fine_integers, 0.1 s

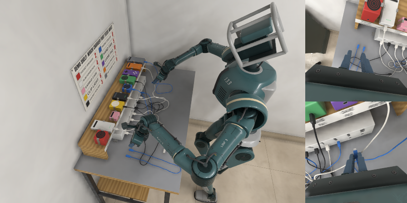R 558 -305 93, 53 -5 -85, -8 -100 1, 11. L 534 322 204, 43 0 -90, 0 -100 0, 28. Base. Camera 297 844 1060, 17 -69 -71, -97 -23 -1
55803,-30499,9300,29881,-1187,8631,1145,53357,32186,20361,30641,82,6916,2795,0,0,0

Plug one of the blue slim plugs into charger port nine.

57785,-29359,5100,30064,-275,8687,46,53379,32202,20340,30637,81,6916,2795,1,-5,-1
